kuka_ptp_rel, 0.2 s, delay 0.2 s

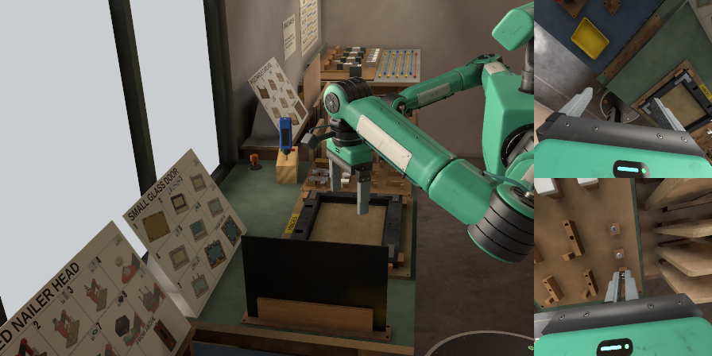R joints 104 90 -117 122 -98 78 33, 406 -472 29, 1 0 -100, 0 -100 0, 8. L joints 118 74 -91 111 -73 111 -106, 462 420 308, -1 0 -100, 56 -83 0, 110. Torso joints 572. Base. Camera 342 1461 821, 25 -88 -41, -97 -25 -6

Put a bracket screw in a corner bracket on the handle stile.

R: PTP_REL {A1 1.02, A2 0.46, A3 1.75, A4 0.76, A5 1.30, A6 2.47, A7 0.04}
R: GRIP(0.0)
